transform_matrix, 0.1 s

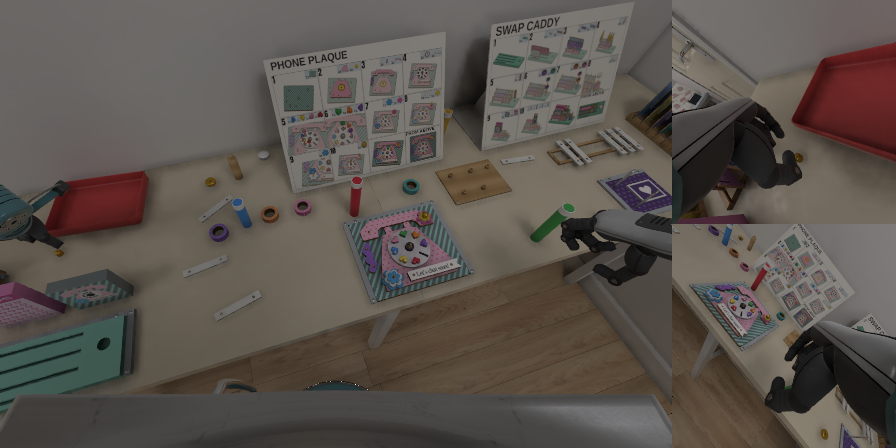R 337 -392 953, 1 0 -100, 86 50 0, 17, tips 17 24 107, 17 70 107, 6 44 74. L 444 618 822, 0 1 -100, -33 -95 -1, 13, tips 17 -27 106, 18 -67 108, 7 -43 74. Base. Head 0 57. Camera 125 0 1388, 54 0 -84, 0 -100 0
right matrix: -0.504 0.864 0.006 0.337 0.864 0.504 -0.003 -0.392 -0.006 0.003 -1.000 0.953; gripper: 0.017; thumb: 0.017 0.024 0.107; index: 0.017 0.070 0.107; middle: 0.006 0.044 0.074
left matrix: 0.945 -0.326 0.003 0.444 -0.326 -0.945 0.007 0.618 0.000 -0.007 -1.000 0.822; gripper: 0.013; thumb: 0.017 -0.027 0.106; index: 0.018 -0.067 0.108; middle: 0.007 -0.043 0.074
base: 0.000 0.000 0.000
head: 0.000 0.999

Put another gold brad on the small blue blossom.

right gripper: 0.018; middle: 0.007 0.044 0.074
left matrix: 0.945 -0.326 0.002 0.438 -0.326 -0.945 0.007 0.621 0.000 -0.008 -1.000 0.813; thumb: 0.017 -0.028 0.106; middle: 0.007 -0.044 0.074
